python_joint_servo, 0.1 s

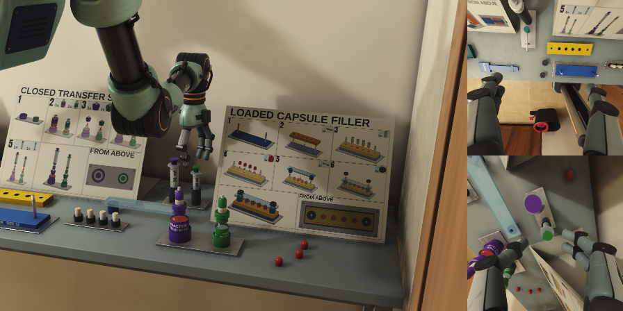R joints 25 0 76 -1 -100 18, 555 -238 138, 2 -2 -100, 95 -30 3, 53, tips 0 -35 146, 12 34 147, -12 34 146. L joints -35 138 121 -68 36 -55, 412 362 316, 0 0 -100, 0 -100 0, 126, tips 0 75 145, 12 -74 147, -12 -74 147. Torso joints 932. Base. Camera -669 -622 604, 92 21 -34, 23 -97 2
right.servo_j([0.431, -0.008, 1.334, -0.023, -1.741, 0.308])
right.gripper.move(0.053)
right.move_thumb(0.000, -0.035, 0.146)
right.move_index(0.012, 0.034, 0.147)
right.move_middle(-0.012, 0.034, 0.146)
left.servo_j([-0.615, 2.409, 2.107, -1.178, 0.632, -0.954])
left.gripper.move(0.126)
left.move_thumb(0.000, 0.075, 0.145)
left.move_index(0.012, -0.074, 0.147)
left.move_middle(-0.012, -0.074, 0.147)
torso.move(0.932)
base.move(0.000, 0.000, 0.000)

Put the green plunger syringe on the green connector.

right.servo_j([0.451, -0.002, 1.253, -0.007, -1.703, 0.360])
right.gripper.move(0.052)
right.move_index(0.012, 0.035, 0.147)
left.servo_j([-0.614, 2.407, 2.108, -1.181, 0.634, -0.952])
